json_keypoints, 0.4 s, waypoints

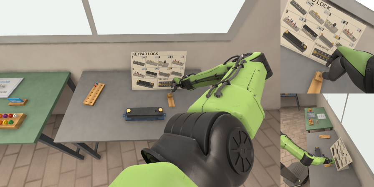R 330 -628 98, 15 7 -99, 67 -74 5, 12, tips 15 27 125, 15 66 126, 6 44 75, -10 40 66. Base. Head -46 52. Camera 103 -54 759, 43 -45 -78, -72 -70 0
{"arm": {"points": [312.5, -636.6, 216.6, 319.1, -616.4, 97.4, 340.8, -640.5, 98.9], "thumb": [14.6, 27.3, 124.6], "index": [15.1, 65.7, 125.6], "middle": [6.3, 43.8, 74.5], "ring": [-10.0, 40.3, 66.1]}, "base": [0.0, 0.0, 0.000], "head": [-0.799, 0.900]}

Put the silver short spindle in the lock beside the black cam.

{"arm": {"points": [313.3, -636.6, 193.1, 319.8, -616.3, 73.9, 341.7, -640.5, 75.5], "thumb": [14.6, 27.2, 124.6], "index": [14.9, 66.2, 125.6], "middle": [6.2, 43.6, 74.7], "ring": [-10.0, 40.4, 66.4]}}
